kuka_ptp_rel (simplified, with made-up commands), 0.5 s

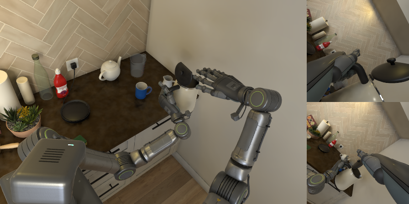R joints 80 8 74 64 -97 -38, 727 72 536, 24 31 -92, -3 95 31, 34, tips 67 123 88, 32 168 119, 5 183 121, -21 172 116, -47 143 106. L joints 40 -6 82 79 80 -25, 768 327 385, 81 55 21, 58 -81 -10, 0, tips 66 -119 93, 26 -49 88, 6 -52 86, -14 -54 83, -35 -60 88. Torso joints 891. Camera 47 -243 1211, 50 47 -73, 77 -63 11

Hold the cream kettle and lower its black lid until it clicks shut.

R: PTP_REL {A1 -0.09, A2 0.12, A3 0.70, A4 0.18, A5 -0.31, A6 0.53}
R: GRIP(34.0)
